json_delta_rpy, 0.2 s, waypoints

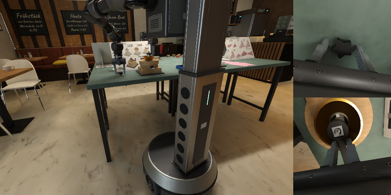R 460 -71 947, 0 0 -100, 97 -22 0, 21. L 533 215 803, 1 0 -100, -48 -88 0, 62. Base. Camera -562 578 1049, 80 -45 -40, -50 -86 -4

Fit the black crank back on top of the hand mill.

{"right": {"position": {"x": -0.2, "y": -0.3, "z": -1.6}, "rotation": {"roll": -0.3, "pitch": 0.1, "yaw": 0.0}, "grip": 0.38}, "left": {"position": {"x": 0.2, "y": 0.0, "z": -0.1}, "grip": 0.21}}
